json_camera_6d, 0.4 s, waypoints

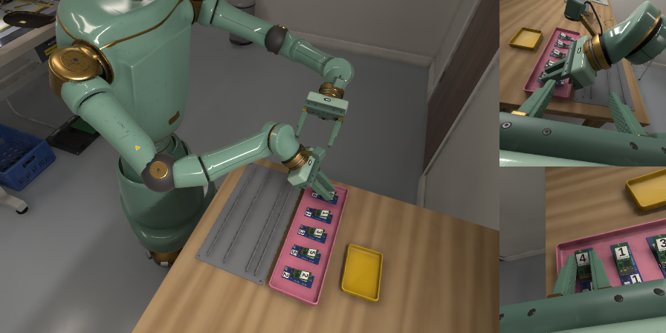R 210 67 878, 69 66 31, -39 69 -61, 21. L 176 -78 895, -37 91 -19, -91 -31 28, 81. Camera 732, 0 -67 -74
{"right": {"position": [0.210, 0.067, 0.878], "rotation": [0.610, -0.298, -0.735, -0.392, 0.692, -0.606], "gripper": 0.021}, "left": {"position": [0.176, -0.078, 0.895], "rotation": [-0.195, -0.282, -0.939, -0.907, -0.312, 0.282], "gripper": 0.081}}

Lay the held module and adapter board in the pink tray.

{"right": {"position": [0.211, 0.072, 0.883], "rotation": [0.609, -0.298, -0.735, -0.392, 0.692, -0.606], "gripper": 0.033}, "left": {"position": [0.176, -0.079, 0.895], "rotation": [-0.195, -0.282, -0.939, -0.907, -0.312, 0.282], "gripper": 0.081}}
